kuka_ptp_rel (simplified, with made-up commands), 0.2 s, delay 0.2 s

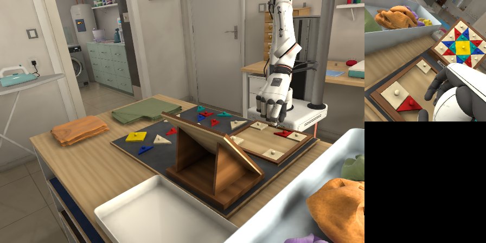R joints -38 -17 137 -37 33 37, 426 248 57, -1 0 -100, 97 26 -1, 11, tips 24 43 155, 25 90 156, 9 61 105, -14 57 94, -30 56 84. Torso joints 372. Base. Camera 1250 775 510, -53 -75 -40, -79 61 -10

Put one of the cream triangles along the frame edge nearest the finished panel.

PTP_REL {A1 6.34, A2 -1.24, A3 1.00, A4 14.09, A5 -1.40, A6 -20.15}
GRIP(11.1)
